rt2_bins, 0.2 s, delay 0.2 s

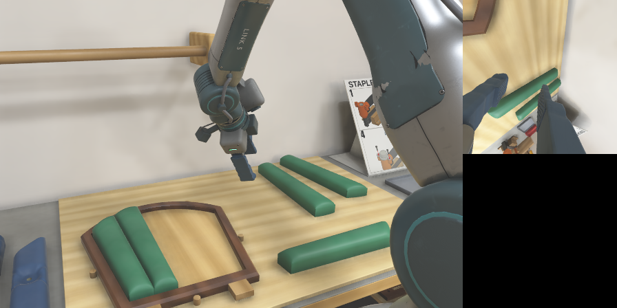R 650 103 143, 60 -35 -72, 72 -14 67, 56. Base. Camera -205 245 446, 94 -11 -34, -11 -99 0

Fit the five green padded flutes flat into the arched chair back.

0 139 103 123 142 133 94 96 128 128 128
